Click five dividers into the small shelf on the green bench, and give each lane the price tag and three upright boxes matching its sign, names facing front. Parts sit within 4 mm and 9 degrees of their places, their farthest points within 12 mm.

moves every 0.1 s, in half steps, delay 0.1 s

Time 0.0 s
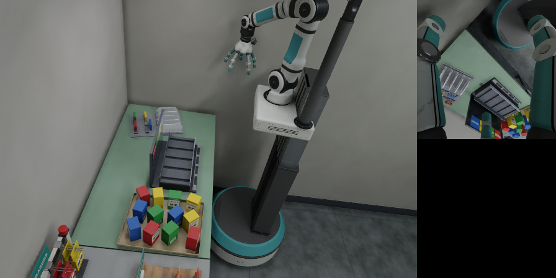C540 R572693650500600500485500401158t500410647i585472647m553573647r447573647l415472647e621583574

hold
Ri502499499l498499499
Ri510497495l490497495
Ri519494489l481494489
Ri518494489l482494489
Ri516495489l484495489
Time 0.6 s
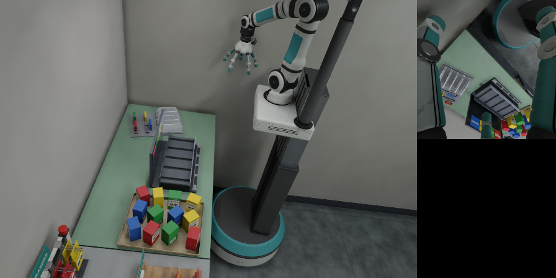C540 R572693650500600500485500401158t500410647i598468640m553573647r447573647l402468640e621583574

Ri512496491l488496491
hold
hold
R498500499
R483498484t500504500m498497500r502497500
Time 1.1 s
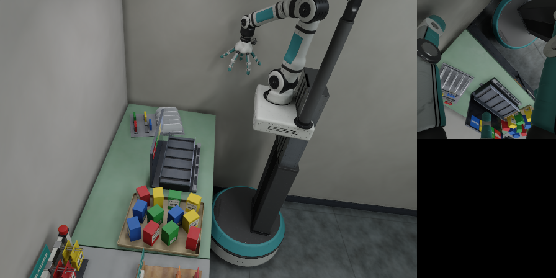C540 R572693650500600500485500401158t500410647i613463629m553573647r447573647l387463629e621583574

R463496465t500507500m496494500r504494500
R443494445t500510500m494492500r506492500
R427492431t500510500m494492500r506492500
R421494424t500509500m494492500r506492500
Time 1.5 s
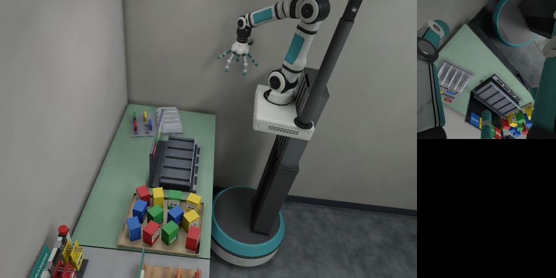C540 R565692643500600500485500401149t500417647i613463629m549567647r451567647l387463629e623583573

R418496421t500507500m494491500r506491500
R418498421t500505500m494491500r506491500
R420500421499496502500t500505500m494491500r506491500
R425506417498494501500t500506500m493491500r506491500
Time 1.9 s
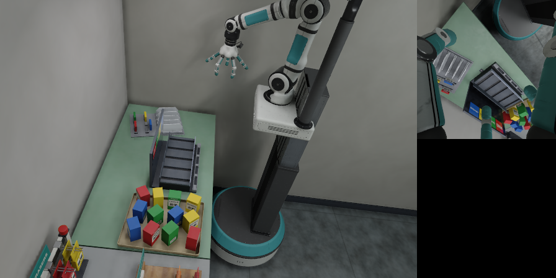C540 R546691624501600501485501401123t500428647i613463629m540555647r460555647l387463629e623583578

R432512413498492501500t500507500m493491500r507491500
R456522408499492502500t500508500m493491500r507491500
R482528405499490502500t500508500m493491500r507491500
R508526400498490501500t500508500m493491500r507491500
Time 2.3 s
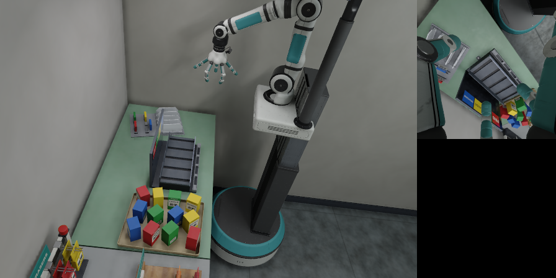C540 R534694608501600501490501401103t500435647i613463629m533546647r466546647l387463629e619583580

R520518395498490501500t500508500m493491500r507491500
R517508391499488502500t500508500m493490500r507490500
R507500390498488501500t500509500m493490500r507490500
R494494390498490501500t500510500m493490500r507490500
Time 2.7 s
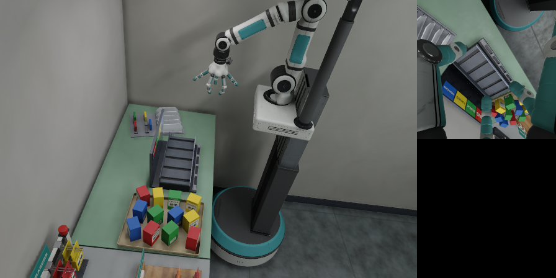C540 R536698585500600501498501400078t500445647i613463629m525535647r474535647l387463629e623583580

R482490391496490501500t500511500m493490500r507490500
R475486395496490499500t500512499m493490499r507490499
R473486402498492499500t500512499m493490499r507490499
R474488422498494501500t500511500m493490500r507490500
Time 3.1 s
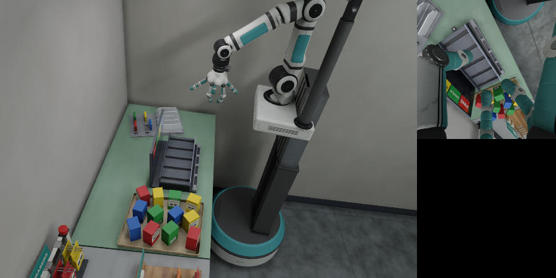C540 R533696562500600501505501400051t500458647i613463629m517524647r482524647l387463629e619583581

R481490445498496501500t500511500m497496500r503496500
R491492474t500511500m497496500r503496500
Rt500511500m498497500r502497500
Rt500511500m498497500r502497500
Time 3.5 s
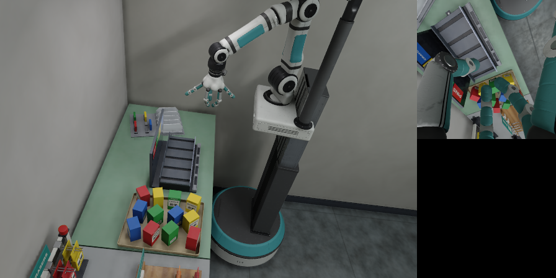C540 R529694549500600501508501400029t500473647i613463629m512516647r488516647l387463629e613583579

Rt500505497i499500501m495494497r505494497l501500501
Rt500501500i500500499m499499500r501499500l500500499
Rt500502501
Rt500506498i499500500m498497498r502497498l501500500
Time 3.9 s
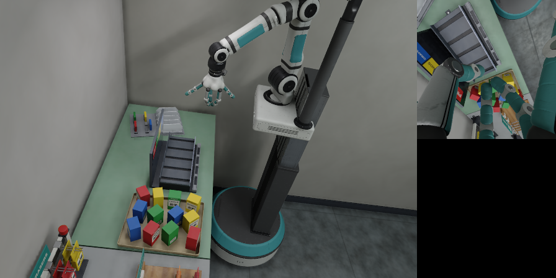C540 R529694549500600500508500400015t500481645i612463630m508512646r492512646l388463630e613583579

R503498503t500500501i502500498m501501500r499501500l498500498
Rt500501500m501500500r500500499
R501498504t500498501m502502501r498502501
hold
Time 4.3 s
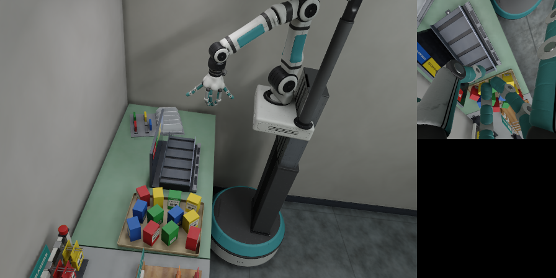C540 R529694549500600500508500400015t500483646i609465633m509512646r491512646l391465633e613583579

Rr499501501
B499499496
Rm500501500 B497498483
R503498503 B493496465
B489494449
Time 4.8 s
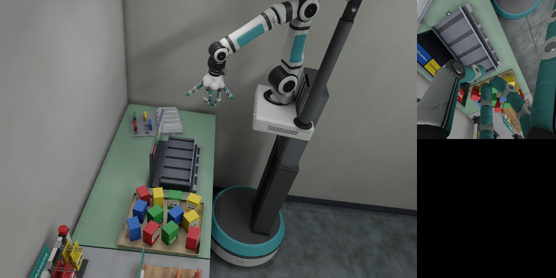C540 R529694551500600500506500400017t500483646i609465633m510513646r490513647l391465633e614583580

B487492439
B487491435
B487492437
B489493446
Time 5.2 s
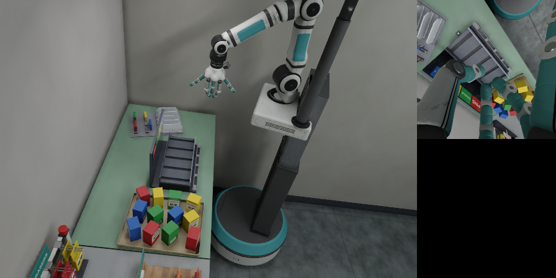C540 R531694571500600500490500401017t500483646i609465633m510514646r490513647l391465633e620583585

B492495461
B496498479
hold
hold
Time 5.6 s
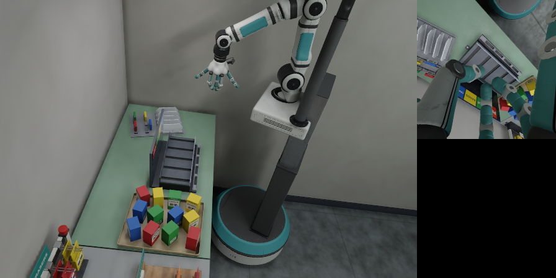C540 R535694585500600500478500403017t500483646i609465633m510514646r490513647l391465633e625583588

hold
hold
hold
hold
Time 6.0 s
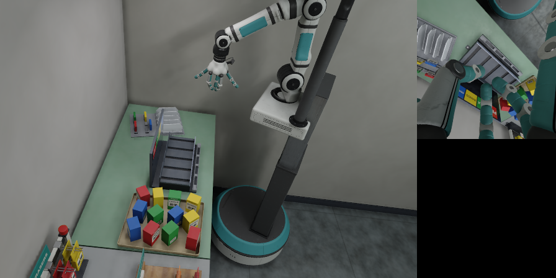C540 R535694585500600500478500403017t500483646i609465633m510514646r490513647l391465633e624583588

R502504501e500506500
R502514501e498516501
R502526501e500528500
R502534501e500538500
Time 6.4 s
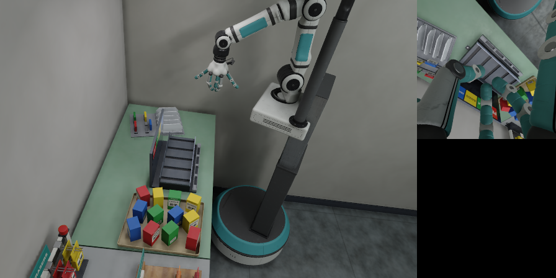C540 R535696585500600500478500403017t500483646i609465633m510514646r490513647l391465633e624584588

R502544501e498542501
R502550501e494542500
R502550501e494542500
R502544501e498542501
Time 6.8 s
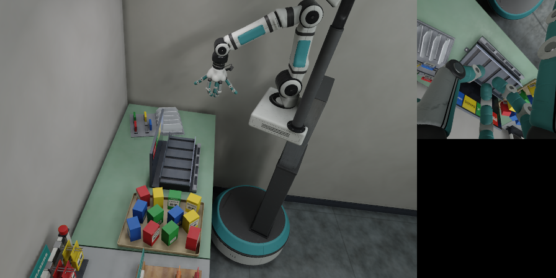C540 R535705585500600500478500403017t500483646i609465633m510514646r490513647l391465633e624592588

R502540501e500542500
R502540501e500542500
R502542501e498542501
R502540501e500542500
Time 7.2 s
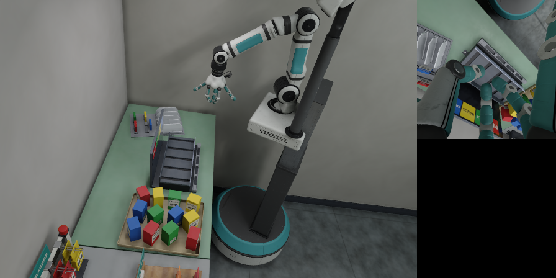C540 R535714585500600500478500403017t500483646i609465633m510514646r490513647l391465633e623601588

R501540502e500542500
R501538502e500542500
R502540501e500542500
R502538501e502542499
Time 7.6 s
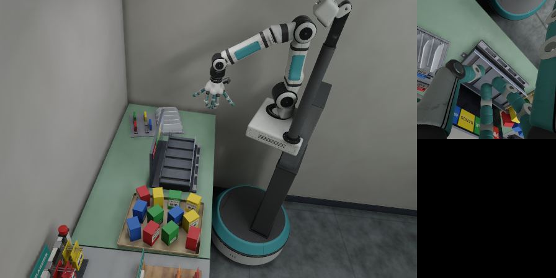C540 R535723585500600500478500403017t500483646i609465633m510514646r490513647l391465633e623610588

R502540501e500542500
R502540501e500542500
R502540501e500542500
R502540501e500542500
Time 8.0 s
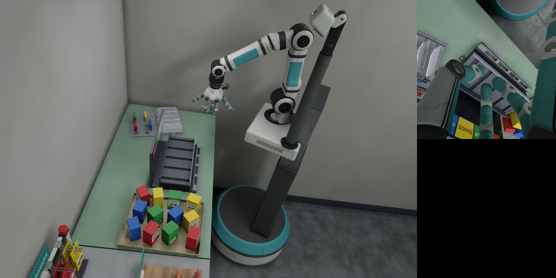C540 R535732585500600500478500403017t500483646i609465633m510514646r490513647l391465633e623619588

R502540501e500542500
R502542501e500542500
R502540501e500542500
R501538502e500542500
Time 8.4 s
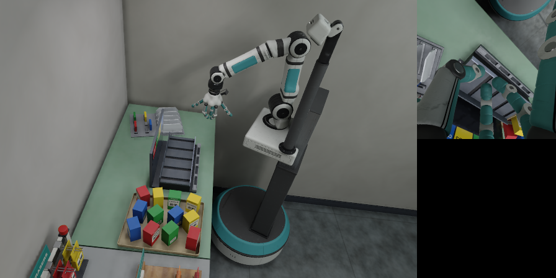C540 R535741585500600500478500403017t500483646i609465633m510514646r490513647l391465633e623628588

R501532502e504542501
R502524501e506538500
R502512501e504522501
hold
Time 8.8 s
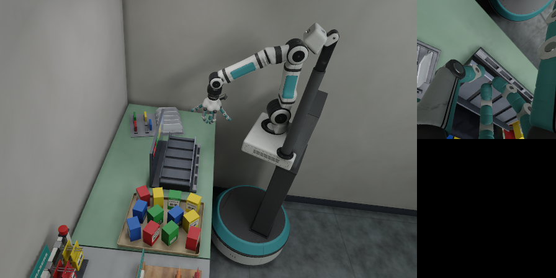C540 R535749585500600500478500403017t500483646i609465633m510514646r490513647l391465633e624637588

hold
hold
hold
R502500501
R495498505
